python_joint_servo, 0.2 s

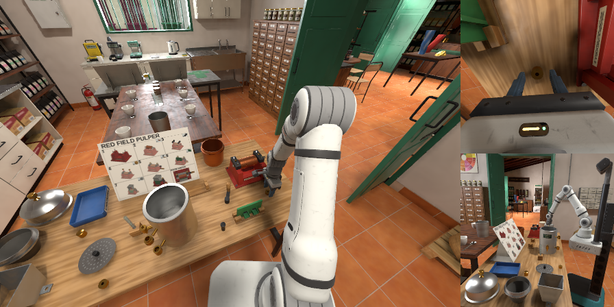R joints 4 32 122 0 27 71, 499 -35 33, -1 0 -100, 96 26 -1, 51. Torso joints 480. Base. Camera 8 152 719, 75 2 -66, 2 -100 0
arm.servo_j([0.078, 0.552, 2.127, -0.008, 0.468, 1.233])
arm.gripper.move(0.051)
torso.move(0.480)
base.move(0.000, 0.000, 0.000)

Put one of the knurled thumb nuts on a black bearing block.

arm.servo_j([0.078, 0.573, 2.127, -0.008, 0.444, 1.233])
